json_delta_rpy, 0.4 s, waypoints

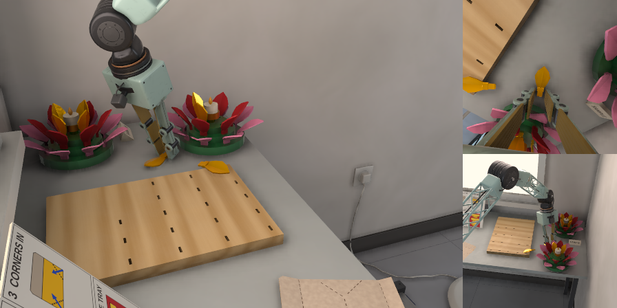R 939 -7 28, -8 -33 -94, 96 -27 1, 28. Base. Camera 465 843 506, 29 -84 -46, -94 -33 0

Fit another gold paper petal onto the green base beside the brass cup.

{"arm": {"rotation": {"roll": -0.1, "pitch": 0.0, "yaw": -0.1}, "grip": 0.10}, "base": {"forward": 0.0, "left": -0.1, "turn_left": 0.0}}
